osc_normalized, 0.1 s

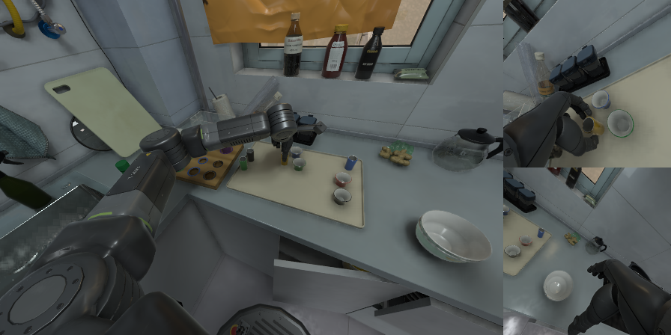R 444 -256 1054, 0 0 -100, 100 0 0, 96, tips 15 -12 123, 21 106 124, 4 106 125, -13 107 122, -28 104 102. L 611 219 854, 0 0 -100, -94 -35 0, 39, tips 15 -20 124, 24 -74 125, 6 -74 125, -10 -40 66, -22 -39 59. Base. Head 32 37. Camera 146 45 1273, 58 42 -70, 52 -85 -8

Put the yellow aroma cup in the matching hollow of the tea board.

[0.000, 0.000, 0.000, 0.000, 0.000, 0.000, -1.00, 0.000, 0.000, 0.000, 0.000, 0.000, 0.000, 0.000, 0.000, 0.000, 0.000, 0.000, 0.000, 0.000, 0.000, 0.000, -0.003, -0.007, -0.007, 0.000, 0.000, 0.000, 0.28, 0.000, -0.023, 0.000, 0.000, 0.013, 0.000, 0.000, 0.009, 0.000, 0.000, 0.000, 0.000, 0.000, 0.000, 0.000, 0.000, 0.000, 0.000, 0.000, 0.000]
